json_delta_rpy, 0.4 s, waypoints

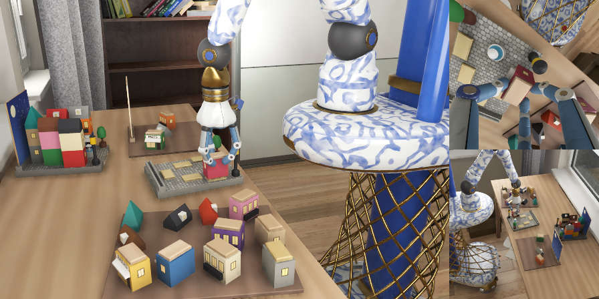R 394 -4 77, -2 -2 -100, -11 99 -1, 32, tips 0 -35 146, 15 10 145, -15 10 145. Base. Camera 617 835 447, -26 -89 -37, -96 28 -1

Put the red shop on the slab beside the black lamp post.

{"arm": {"position": {"x": 0.0, "y": 0.1, "z": -10.3}, "rotation": {"roll": -0.1, "pitch": -0.1, "yaw": 0.0}, "grip": 0.12, "thumb": {"thumb_x": 0.0, "thumb_y": 13.8, "thumb_z": -4.5}, "index": {"index_x": -2.7, "index_y": -7.8, "index_z": -2.8}, "middle": {"middle_x": 2.2, "middle_y": -8.4, "middle_z": -2.9}}, "base": {"forward": 0.2, "left": 0.0, "turn_left": 0.0}}
